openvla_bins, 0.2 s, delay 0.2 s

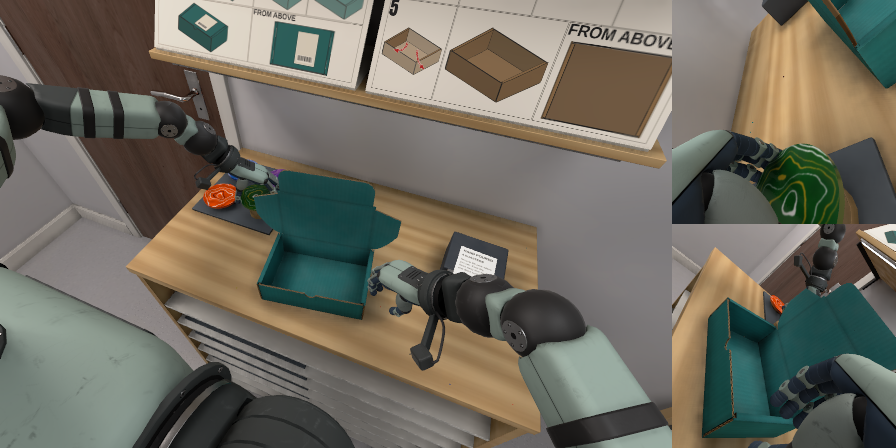R 83 128 560, -14 55 82, -60 -71 37, 30, tips 12 18 104, 18 61 105, 4 61 105, -10 61 102. L -194 -64 830, -3 66 75, -99 10 -12, 81, tips 13 11 103, 17 -90 104, 3 -88 105, -11 -85 102. Base. Camera 645, 2 -66 -75

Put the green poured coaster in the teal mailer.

128 128 128 128 128 128 96 128 128 128 128 128 128 128 128 128 128 128 128 128 127 127 128 128 128 231 128 128 128 128 128 128 128 128 128 128 128 128 128 128 128
